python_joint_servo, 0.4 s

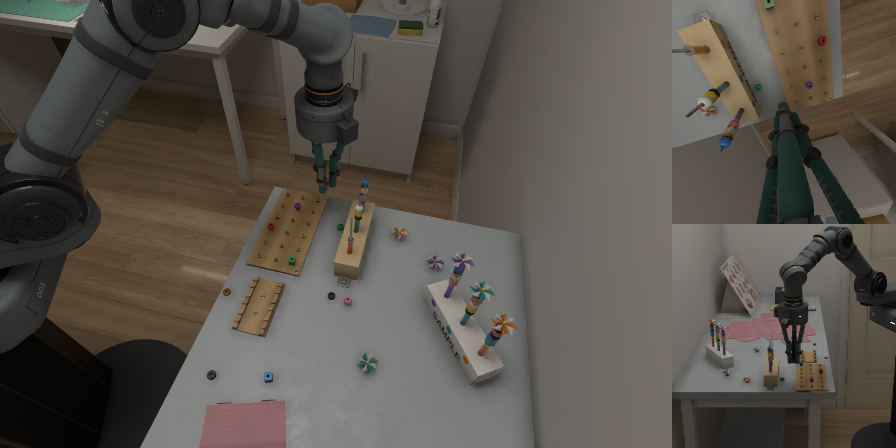R joints -9 -13 41 80 -19 69 91, 618 182 100, 0 1 -100, -100 -2 0, 14. Torso joints 692. Base. Camera 536 -385 647, 12 63 -77, 99 -17 1
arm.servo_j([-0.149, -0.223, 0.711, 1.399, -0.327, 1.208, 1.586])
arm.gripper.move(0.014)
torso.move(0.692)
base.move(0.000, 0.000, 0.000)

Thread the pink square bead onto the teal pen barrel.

arm.servo_j([-0.077, -0.146, 0.716, 1.095, -0.470, 1.595, 1.220])
arm.gripper.move(0.000)
